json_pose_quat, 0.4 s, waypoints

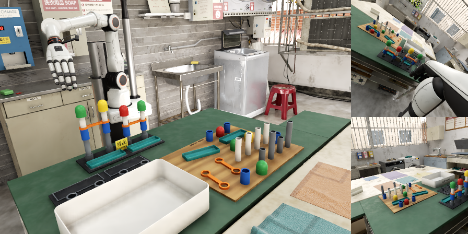R 392 -327 1080, 0 0 -100, 100 0 0, 136, tips 21 -15 175, 30 148 177, 6 149 178, -18 150 173, -40 147 146. Base. Camera 1705 -476 1317, -82 45 -34, 50 86 -6
{"arm": {"position": [0.392, -0.327, 1.080], "rotation": [0.001, -0.707, -0.707, 0.000], "gripper": 0.136, "thumb": [0.021, -0.015, 0.175], "index": [0.030, 0.148, 0.177], "middle": [0.006, 0.149, 0.178], "ring": [-0.018, 0.150, 0.173], "little": [-0.040, 0.147, 0.146]}, "base": [0.000, 0.000, 0.000]}

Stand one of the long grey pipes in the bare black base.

{"arm": {"position": [0.393, -0.327, 1.143], "rotation": [0.000, -0.707, -0.707, 0.000]}}
